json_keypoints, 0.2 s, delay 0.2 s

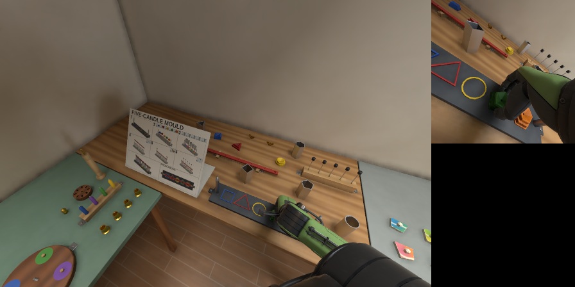R 322 -371 812, 1 1 -100, 68 -74 1, 41, tips 15 18 124, 24 73 126, 6 73 125, -10 44 55. Base. Camera 126 -30 1491, 67 -27 -69, -37 -93 0
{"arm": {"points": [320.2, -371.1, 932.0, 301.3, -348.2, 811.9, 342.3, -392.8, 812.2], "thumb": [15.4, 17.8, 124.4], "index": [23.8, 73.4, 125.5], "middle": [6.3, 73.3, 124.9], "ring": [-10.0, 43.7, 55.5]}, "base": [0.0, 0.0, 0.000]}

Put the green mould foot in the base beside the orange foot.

{"arm": {"points": [320.1, -371.5, 930.3, 298.3, -345.2, 810.2, 344.7, -395.6, 810.3], "thumb": [15.4, 13.0, 124.6], "index": [23.9, 77.8, 125.6], "middle": [6.3, 78.4, 124.8]}, "base": [-0.3, 0.0, 0.000]}
